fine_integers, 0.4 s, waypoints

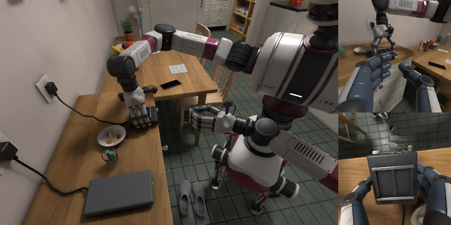R 504 -483 29, -12 12 -99, 73 68 0, 95, tips 0 -58 145, 23 55 147, 0 55 147, -23 55 147. L 429 -276 90, 9 -99 -7, -100 -9 0, 15, tips 0 18 145, 23 -15 146, 0 -15 146, -23 -16 147. Camera 840 -78 502, -58 -46 -67, -58 81 -4
50354,-48345,2887,-11848,-27386,-979,9500,0,-5792,14512,2303,5459,14671,0,5478,14675,-2303,5472,14675,42923,-27612,8959,13297,-12156,12403,1535,0,1769,14484,2303,-1535,14639,0,-1537,14640,-2303,-1563,14655

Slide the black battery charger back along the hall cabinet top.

49793,-50060,2895,-10076,-28051,-830,8024,0,-4094,14596,2303,4454,14745,0,4593,14746,-2303,4334,14759,42936,-27638,8958,13300,-12157,12403,1532,0,1756,14489,2303,-1575,14628,0,-1576,14628,-2303,-1540,14623
